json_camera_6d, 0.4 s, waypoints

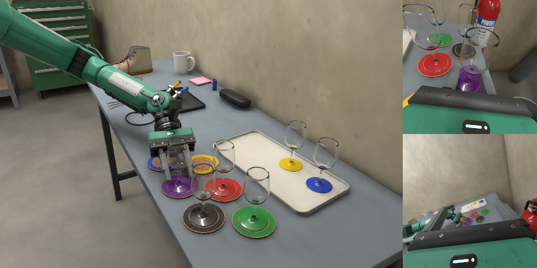R -266 -46 247, 83 -21 51, 53 59 -61, 110. L -50 98 724, 25 80 -54, -96 14 -23, 44. Camera 468, -1 -88 -48
{"right": {"position": [-0.266, -0.046, 0.247], "rotation": [0.177, -0.778, -0.603, 0.527, 0.593, -0.609], "gripper": 0.110}, "left": {"position": [-0.050, 0.098, 0.724], "rotation": [0.112, -0.580, -0.807, -0.962, 0.141, -0.234], "gripper": 0.044}}

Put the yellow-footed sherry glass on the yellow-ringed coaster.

{"right": {"position": [-0.267, -0.046, 0.247], "rotation": [0.176, -0.778, -0.604, 0.527, 0.592, -0.609], "gripper": 0.110}, "left": {"position": [-0.025, 0.054, 0.774], "rotation": [0.129, -0.582, -0.803, -0.951, 0.157, -0.266], "gripper": 0.044}}
